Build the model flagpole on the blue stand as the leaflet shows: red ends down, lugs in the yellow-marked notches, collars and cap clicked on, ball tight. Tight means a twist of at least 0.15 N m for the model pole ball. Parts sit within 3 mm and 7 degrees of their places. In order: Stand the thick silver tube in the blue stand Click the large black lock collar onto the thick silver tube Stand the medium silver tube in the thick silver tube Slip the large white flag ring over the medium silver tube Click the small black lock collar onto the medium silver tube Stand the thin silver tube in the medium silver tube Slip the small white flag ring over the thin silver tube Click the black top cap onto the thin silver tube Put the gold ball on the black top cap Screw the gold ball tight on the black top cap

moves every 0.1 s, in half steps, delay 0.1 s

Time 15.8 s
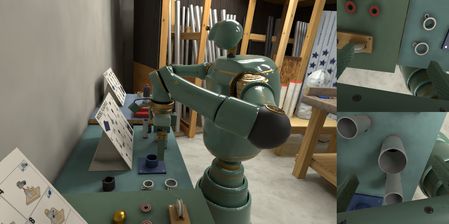C519 R495606524500600500583500556110e510546595 L501582391500600500493500600110e559540350

hold
hold
hold
hold
R502512500500500500467
R502528498
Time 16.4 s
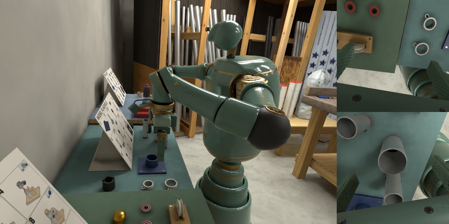C519 R496607524500600500583500556110e510547595 L501582391500600500493500600110e559540350

R500542498
R500552498
R502552500
R502548500
R500540500
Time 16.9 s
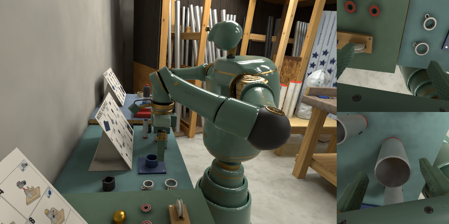C519 R496617524500600500583500556077e511553594 L501582391500600500493500600110e559540350

R500528500
R500514500
hold
hold
hold
hold
